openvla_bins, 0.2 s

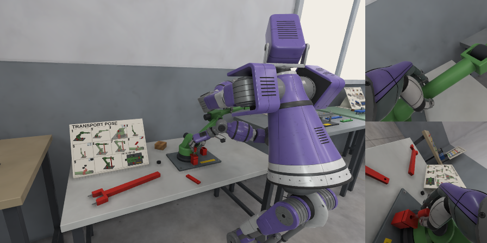R 78 171 1178, -26 74 62, -95 -9 -29, 14, tips 16 31 124, 24 60 125, 6 59 125, -10 43 56. L 326 -77 1334, 12 93 36, 42 28 -87, 30, tips 15 -24 124, 24 -68 125, 6 -68 125, -10 -43 55. Base. Camera 614, 4 -96 -29

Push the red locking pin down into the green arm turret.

128 127 128 114 131 117 0 128 128 128 128 128 128 128 128 128 128 128 128 128 128 128 128 128 128 39 128 128 128 128 128 128 128 128 128 128 128 128 128 128 128
